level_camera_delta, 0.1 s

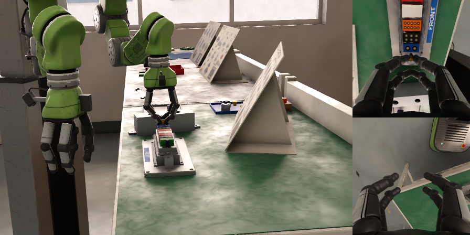R -218 303 874, 0 100 1, 26 -1 96, 52, tips 18 -34 147, 18 34 146, -18 34 147, -18 -33 146. L -49 328 1291, 2 100 0, -100 2 -9, 4, tips 19 9 147, 18 -10 147, -18 -5 146, -18 6 146. Base. Camera 412, -1 24 97, 100 3 0

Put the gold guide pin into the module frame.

R500500500500500500499i500500501m500500500r500500500 L500505500500500500496t500487494i499520490m500515492r500485492 B500500500
